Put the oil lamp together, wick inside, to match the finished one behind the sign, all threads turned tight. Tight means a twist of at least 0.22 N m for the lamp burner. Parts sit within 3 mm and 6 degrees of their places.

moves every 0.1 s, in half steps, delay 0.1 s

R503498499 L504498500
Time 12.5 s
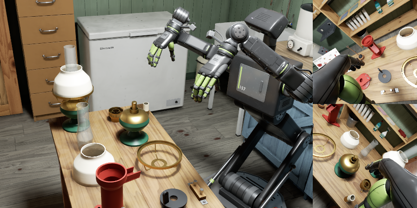C529 R513654634499600500422500437096t515488623i521606624m504606625r487607622l472604602e528645715 L548637526500600500577500564096t515512623i521394624m504394625r487393622l472396602e630630527

hold
Li501500500r500511501l500502501
Li502500500m501500500r500542494l502524507
Li502500500m502500500r502563467l506554496
Lr503550448l507561468
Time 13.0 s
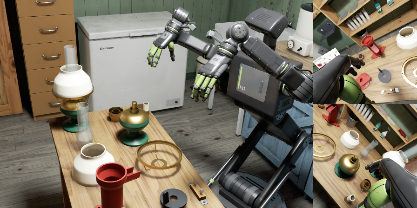C529 R513654634500600500422500437096t515488623i521606624m504606625r487607622l472604602e528645715 L548637526500600500577500564096t515512623i523395624m505394625r487424620l473412608e630630527

Ll505538455
Ll501511465
Ll500500486
Lr500500498l501500496
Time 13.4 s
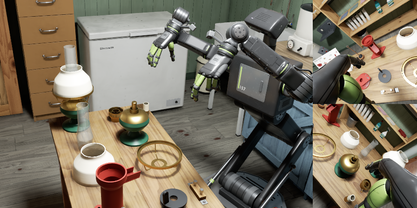C529 R513654634500600500422500437096t515488623i521606624m504606625r487607622l472604602e528645715 L548637526500600500577500564096t515512623i523394624m506394625r490460571l478462564e630630527

Lr500499496l501499497
Ri501500500r500489501l500498501 Lr500500498l501500498
Ri502500500m501500500r500458494l502476507 Lr500500498l500499499
Ri502500500m502500500r502437467l506446496 Lr500500498l500499499
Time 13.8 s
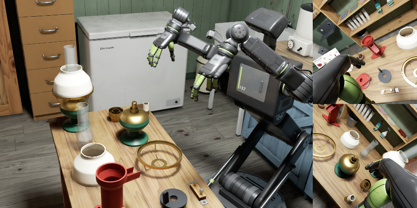C529 R513654634500600500422500437096t515488623i522605624m504606625r487599622l472602603e528645715 L548637526500600500577500564096t515512623i523394624m506394625r490460568l479462560e630630527

Rm502500500r503450448l507439468
Rl505462455
Rl501489465
Rl500500486
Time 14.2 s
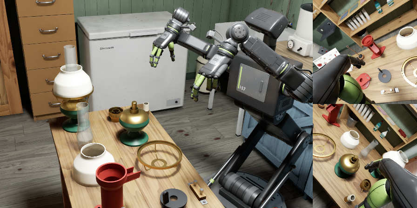C529 R513654634500600500422500437096t515488623i523606624m506606625r490539572l479537570e528645715 L548637526500600500577500564096t515512623i523394624m506394625r490460566l479461560e630630527

Rr500501495l501500495
R504494501l501501497 L502494501
R504484501r500500498l501501499e500488500 L502486501e500488500
R504472500r500500499l500501499e500472500 L503472499e501474498
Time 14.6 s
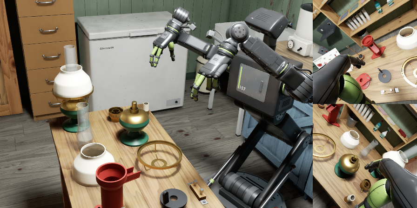C529 R513653634500600500422500437096t515488623i523606624m506606625r490540567l479538560e528645715 L548637526500600500577500564096t515512623i523394624m506394625r490460566l479461560e630630527

R503460499e500460500 L504460500e501462498
R503450499e501456498 L504452500e499456502
R503444499e500454496 L504446500e498452506
R504450500e500458496 L503450499e497456503
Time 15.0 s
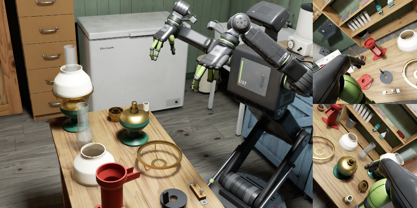C529 R513644634500600500422500437096t515488623i523606624m506606625r490540566l479539560e528637715 L548628526500600500577500564096t515512623i523394624m506394625r490460566l479461560e630623527

R504456500e498458499 L502454501e497458501
R504458500e500458500 L502458501e501458498
R503452499e500456500 L504454500e500456500
R504454501e500458500 L504456500e500458500
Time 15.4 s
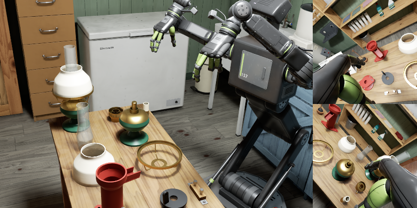C529 R513635634500600500422500437096t515488623i523606624m506606625r490540566l479539560e528628714 L548618526500600500577500564096t515512623i523394624m506394625r490460566l479461560e630613528

R504458501e500460500 L504456500e500460500
R504458500e500460500 L504458500e500460500
R503458499e500460500 L504458500e500460500
R503456499e500460500 L503458499e498460499
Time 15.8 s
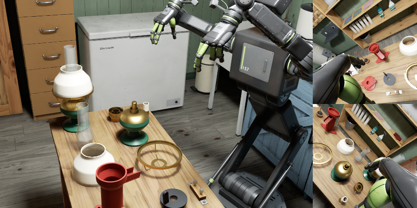C529 R513625634500600500422500437096t515488623i523606624m506606625r490540566l479539560e528619714 L548609526500600500577500564096t515512623i523394624m506394625r490460566l479461560e630604528

R504456500e500458500 L503456499e498458499
R504454500e500456500 L504454501e500456500
R504458500e500458500 L504458501e501460498
R504468500e500464504 L504468500e502466494
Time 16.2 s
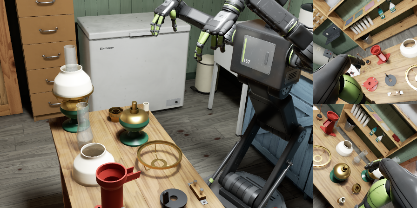C529 R513616634500600500422500437096t515488623i523606624m506606625r490540566l479539560e528610714 L548600526500600500577500564096t515512623i523394624m506394625r490460566l479461560e630595528

R504482501e500478504 L504482500e501480496
R502492501
hold
hold
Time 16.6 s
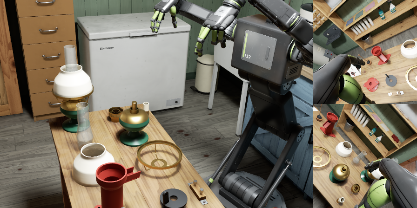C529 R513614634500600500422500437096t515488623i523606624m506606625r490540566l479539560e528605715 L548597526500600500577500564096t515512623i523394624m506394625r490460566l479461560e630590527

hold
hold
R500512500500504500500t500510501i500486501m500489500
R494534504500510500500t500512501i500485501m500488500
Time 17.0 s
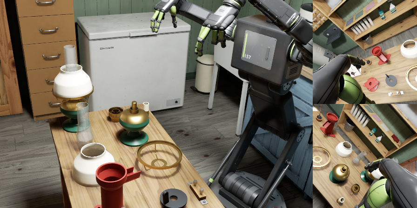C529 R513613634500600500422500437096t515488623i523605624m506606625r490540566l479539560e528605715 L548597526500600500577500564096t515512623i523394624m506394625r490460566l479461560e630590527

R486564508500522500500t500514501i501487500m500488500
R479586511500534500500t500512500i501490500m500488500
R475600514500542500500t500505500i500495500m500489500
R475608514500548500500t500505500i500496500m500495500
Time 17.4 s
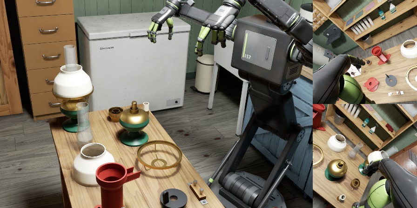C529 R509629636500600500411500454067t515505624i524586625m506589625r490540566l479539560e529610718 L548597526500600500577500564096t515512623i523394624m506394625r490460566l479461560e630590527

R476610512500554500500t500504500
R476610512500556500500t501516499i499492500m500494499r500500498l500500498
R477608510502558501500t500504500i500497500m500497500r500500499l500500499e483512478
R478610513502558501500t500498500i500501500m500499500r500500501
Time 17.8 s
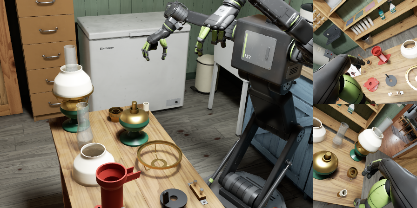C529 R503654639501600500400501491051t516515624i523580625m506582625r490540565l479539559e528616718 L548597526500600500577500564096t515512623i523394624m506394625r490460566l479461560e630590527

R480608514499558502500m500502500r500500501l500500501
R482610514500558500500
R482610512500556500500i500501500
R482610512500552500500
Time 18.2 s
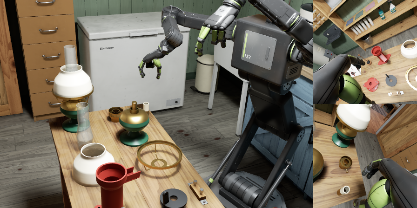C529 R498678642501600500406500534058t515510624i524583625m506583625r490540566l479539560e524620711 L548597526500600500577500564096t515512623i523394624m506394625r490460566l479461560e630590527

R484606513500546500500
R487598512500538500500
R490574509499526502500
R494544504499516502500
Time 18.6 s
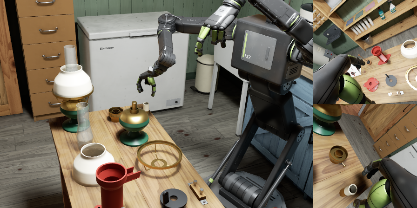C529 R494701645501600500421500561059t515510624i524583625m506583625r490540566l479539560e520628702 L548597526500600500577500564096t515512623i523394624m506394625r490460566l479461560e630590527

R499518502
R502504501
hold
hold
R503496499
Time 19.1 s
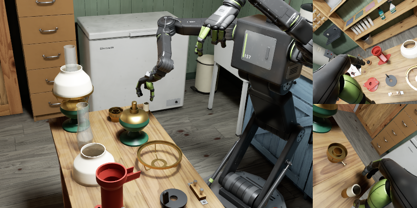C529 R493705645500600500424500565059t515510624i524583625m506583625r490540566l479539560e520631700 L548597526500600500577500564096t515512623i523394624m506394625r490460566l479461560e630590527

hold
R503494499
R505492498
hold
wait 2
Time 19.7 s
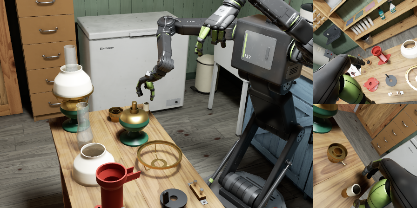C529 R493705645500600500424500565059t515510624i524583625m506583625r490540566l479539560e519631700 L548597526500600500577500564096t515512623i523394624m506394625r490460566l479461560e630590527

R503512503t500505500i500495500m500495500e497498490
R502528505e497502490
R501538503t500505500i500495500m500495500e498514488
R503544503t500504500i500495500m500495500
